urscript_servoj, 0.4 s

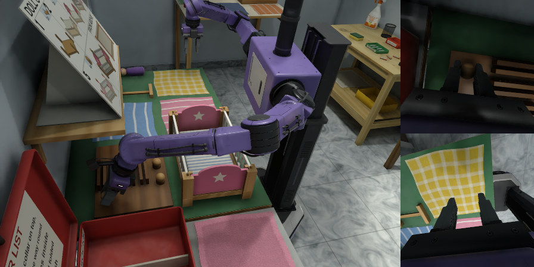R joints 118 92 87 127 -18 -143 -1, 350 -370 162, 0 0 -100, -100 -9 0, 43. L joints 115 51 49 72 86 57 8, 683 415 49, 47 4 -88, 8 -100 0, 28. Torso joints 584. Base. Camera 511 1031 793, -13 -76 -63, -99 12 5
servoj([2.0663, 1.6119, 1.5152, 2.2214, -0.3221, -2.5037, -0.0117]) # right
rq_move(137) # right
servoj([2.0056, 0.8834, 0.8575, 1.2628, 1.4928, 1.0016, 0.1405]) # left
rq_move(178) # left
set_torso([0.584])
set_base([0.000, 0.000, 0.0000])

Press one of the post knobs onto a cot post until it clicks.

servoj([2.2062, 1.0507, 0.7834, 1.5412, 1.3560, 1.0920, 0.2203]) # left
rq_move(255) # left
set_base([0.000, 0.000, 0.0002])
